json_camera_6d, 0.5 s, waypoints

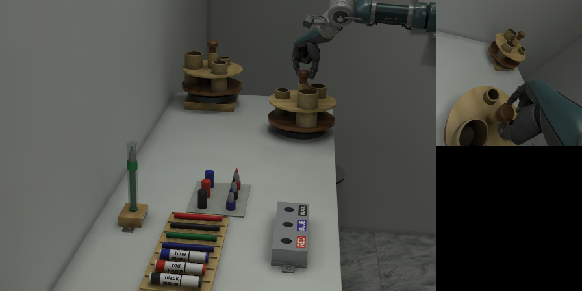R 245 -207 2054, -3 93 37, -61 -31 73, 24, tips 15 20 124, 15 75 126, 6 43 74, -10 40 66, -21 39 59. Base. Camera 723, 2 -93 -36
{"arm": {"position": [0.245, -0.207, 2.054], "rotation": [-0.796, 0.204, -0.571, -0.605, -0.308, 0.734], "gripper": 0.024, "thumb": [0.015, 0.020, 0.124], "index": [0.015, 0.075, 0.126], "middle": [0.006, 0.043, 0.074], "ring": [-0.010, 0.040, 0.066], "little": [-0.021, 0.039, 0.059]}, "base": [0.000, 0.000, 0.000]}

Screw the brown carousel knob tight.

{"arm": {"position": [0.245, -0.274, 2.028], "rotation": [-0.796, 0.203, -0.570, -0.605, -0.309, 0.734], "gripper": 0.036, "thumb": [0.015, 0.011, 0.124], "index": [0.015, 0.082, 0.126], "middle": [0.006, 0.044, 0.074], "ring": [-0.010, 0.040, 0.066], "little": [-0.021, 0.039, 0.059]}, "base": [0.000, 0.000, 0.000]}
